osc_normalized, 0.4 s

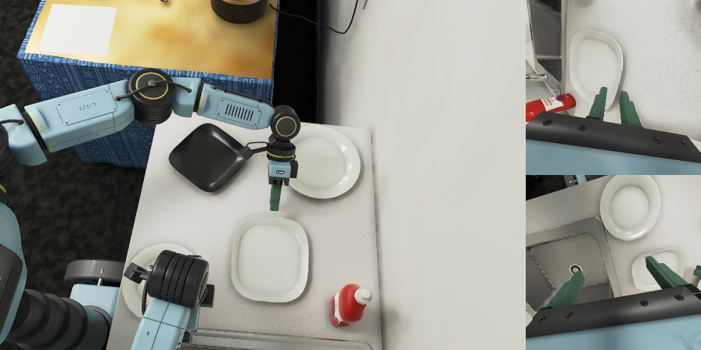R 421 18 1120, 0 0 -100, 0 100 0, 110. L 574 300 968, 0 -66 -75, -1 75 -66, 23. Camera 505 -106 1924, 3 45 -89, 99 7 7

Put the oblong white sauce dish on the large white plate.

[0.000, 0.000, 0.000, 0.000, 0.000, 0.000, -1.00, -0.003, 0.000, -0.024, 0.000, 0.000, 0.000, 0.58]
